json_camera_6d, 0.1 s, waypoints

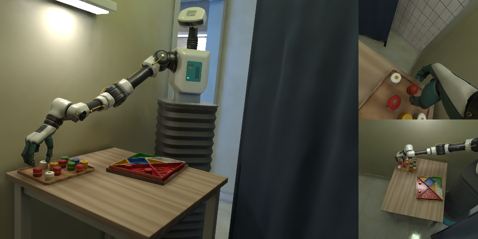R -530 157 1014, -8 99 14, -49 8 -87, 47, tips 15 16 124, 24 77 125, 6 78 125, -10 40 66, -22 39 59. Base. Camera 1206, 9 -99 -14
{"arm": {"position": [-0.530, 0.157, 1.014], "rotation": [0.867, 0.142, -0.477, -0.490, 0.084, -0.867], "gripper": 0.047, "thumb": [0.015, 0.016, 0.124], "index": [0.024, 0.077, 0.125], "middle": [0.006, 0.078, 0.125], "ring": [-0.010, 0.040, 0.066], "little": [-0.022, 0.039, 0.059]}, "base": [0.000, 0.000, 0.000]}

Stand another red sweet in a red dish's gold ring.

{"arm": {"position": [-0.538, 0.166, 1.015], "rotation": [0.860, 0.143, -0.490, -0.503, 0.081, -0.860], "gripper": 0.047, "thumb": [0.015, 0.016, 0.124], "index": [0.025, 0.077, 0.125], "middle": [0.006, 0.077, 0.125], "ring": [-0.010, 0.040, 0.066], "little": [-0.021, 0.039, 0.059]}, "base": [0.000, 0.000, 0.000]}
